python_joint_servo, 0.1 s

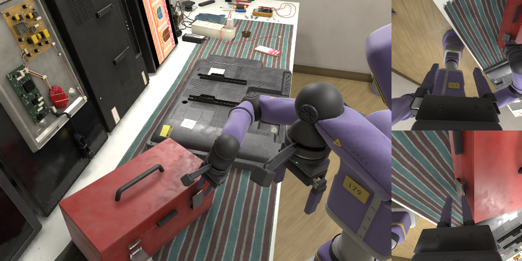R joints 42 70 -41 120 58 -95 23, 334 -294 187, 21 -22 -95, 26 -93 27, 18. L joints 123 8 -75 71 114 -115 72, 328 -12 456, 0 0 -100, 0 -100 0, 68. Torso joints 405. Camera 668 237 890, -39 -68 -62, -87 49 1
right.servo_j([0.725, 1.224, -0.717, 2.092, 1.011, -1.665, 0.407])
right.gripper.move(0.018)
left.servo_j([2.155, 0.133, -1.318, 1.232, 1.992, -2.014, 1.265])
left.gripper.move(0.068)
torso.move(0.405)

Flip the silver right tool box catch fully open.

right.servo_j([0.724, 1.175, -0.777, 2.066, 0.883, -1.706, 0.412])
left.servo_j([2.155, 0.133, -1.317, 1.233, 1.993, -2.013, 1.266])
